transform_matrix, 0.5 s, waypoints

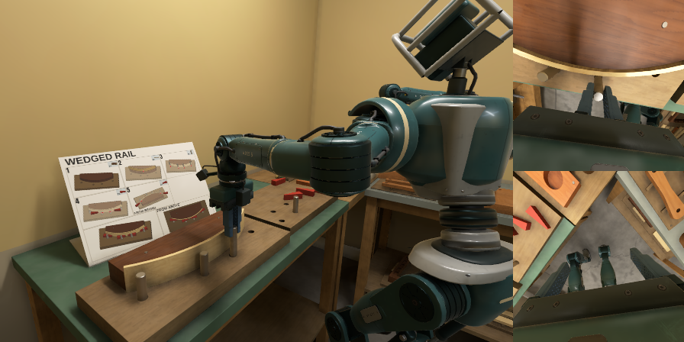R 391 -143 251, 0 0 -100, 0 -100 0, 110. L 134 550 110, 0 0 -100, 55 -83 0, 18. Base. Camera -487 716 437, 91 -33 -26, -34 -94 2
right matrix: 1.000 0.000 0.000 0.391 0.000 -1.000 0.000 -0.143 0.000 0.000 -1.000 0.251; gripper: 0.110
left matrix: 0.832 0.554 -0.002 0.134 0.554 -0.832 0.000 0.550 -0.002 -0.001 -1.000 0.110; gripper: 0.018
base: 0.000 0.000 0.000

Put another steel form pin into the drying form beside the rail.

right matrix: 1.000 0.000 0.000 0.391 0.000 -1.000 0.000 -0.144 0.000 0.000 -1.000 0.251
left matrix: 0.832 0.555 0.001 0.134 0.555 -0.832 0.002 0.549 0.002 -0.002 -1.000 0.099; gripper: 0.000
